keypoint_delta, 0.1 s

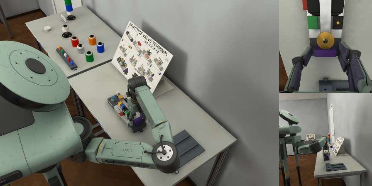R -1 1055 852, 0 100 0, 82 0 57, 62. Base. Camera 1115, 1 71 70, 100 -1 0

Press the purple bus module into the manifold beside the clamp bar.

R500500500 B500500500
